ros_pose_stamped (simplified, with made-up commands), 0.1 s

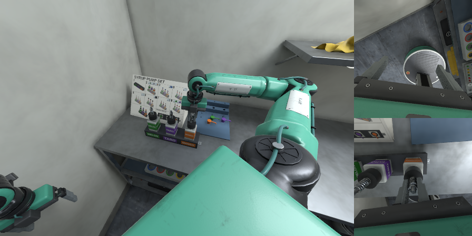R 403 -390 201, 0 0 -100, -75 -66 0, 18. L 437 232 119, 0 0 -100, 0 -100 0, 110. Base. Head -40 44. Camera 117 -53 630, 55 -46 -70, -64 -77 0
right_pose: {position: {x: 0.4032, y: -0.3904, z: 0.2011}, orientation: {x: 0.911, y: -0.412, z: -0.001, w: 0.000}}
right_gripper: {position: 0.0181}
left_pose: {position: {x: 0.4366, y: 0.2318, z: 0.1191}, orientation: {x: -1.000, y: 0.000, z: 0.001, w: 0.001}}
left_gripper: {position: 0.1100}
base: {forward: 0.0000, left: 0.0000, turn_left: 0.000}
head: {pan: -0.690, tilt: 0.771}

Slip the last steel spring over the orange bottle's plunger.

right_pose: {position: {x: 0.4030, y: -0.3912, z: 0.1974}, orientation: {x: 0.911, y: -0.412, z: 0.000, w: 0.000}}
right_gripper: {position: 0.0161}
left_pose: {position: {x: 0.4366, y: 0.2320, z: 0.1190}, orientation: {x: -1.000, y: 0.000, z: 0.001, w: 0.001}}
base: {forward: 0.0000, left: 0.0001, turn_left: 0.000}
